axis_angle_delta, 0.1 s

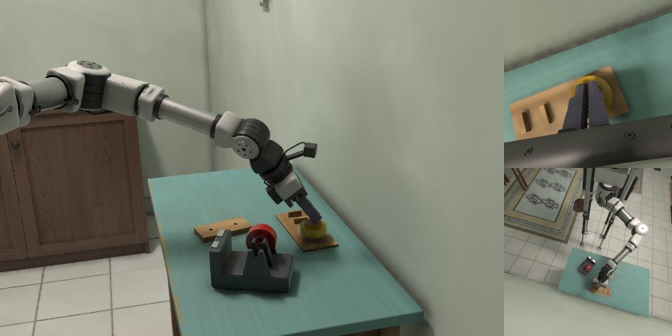R 879 109 60, 58 -10 -81, -17 -99 0, 4. Camera 433 -993 608, 25 90 -35, 96 -28 -3

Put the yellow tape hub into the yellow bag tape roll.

position: 0.1 0.1 -0.3; gripper: 0.0
